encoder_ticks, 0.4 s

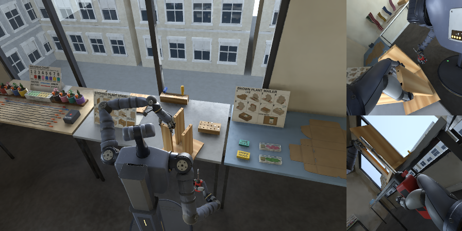R joints -39 8 28 83 133 -92 -47, 185 -251 706, 11 99 7, 95 -13 28, 0, tips 24 33 125, 21 47 113, 6 33 95, -8 32 95, -26 44 104. L joints 120 22 -93 103 -40 61 143, 359 -61 1089, 1 0 -100, 38 92 1, 67, tips 12 -5 125, 22 -100 126, 4 -73 123, -13 -90 121, -28 -92 108. Torso joints 610. Base. Camera -723 -386 2225, 72 18 -67, 17 -98 -8
1610,2141,2364,2992,3565,997,1510,0,24,33,125,21,47,113,6,33,95,-8,32,95,-26,44,104,3411,2298,987,3215,1589,2746,3670,67,12,-5,125,22,-100,126,4,-73,123,-13,-90,121,-28,-92,108,610,0,0,2048

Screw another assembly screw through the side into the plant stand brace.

1609,2142,2365,2997,3564,1001,1514,0,20,54,119,19,33,104,6,26,78,-6,25,85,-17,36,98,3395,2301,969,3231,1572,2718,3674,52,18,-61,113,20,-68,129,4,-73,123,-13,-91,121,-28,-92,108,609,0,0,2048
